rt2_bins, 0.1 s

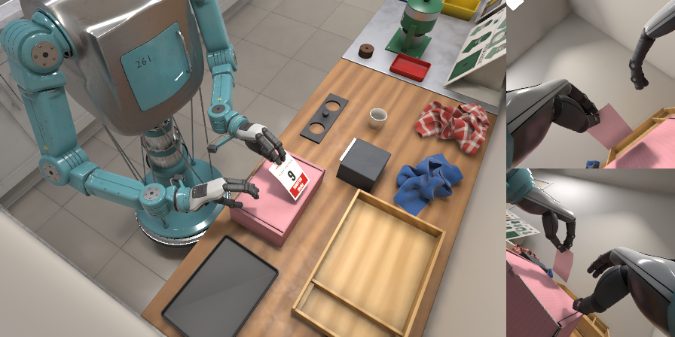R 530 -115 139, 64 53 -55, 42 35 84, 60, tips 15 10 125, 21 84 125, 4 84 125. L 537 9 177, 90 -4 -42, -42 1 -91, 0, tips 15 -40 123, 21 -51 125, 5 -51 125. Base. Camera 827 -439 909, -36 43 -82, 78 63 -1

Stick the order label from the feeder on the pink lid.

0 128 128 128 128 128 128 95 128 128 128 128 128 128 128 128 128 127 125 128 128 128 128 254 128 128 128 128 128 128 128 128 128 128 128 128
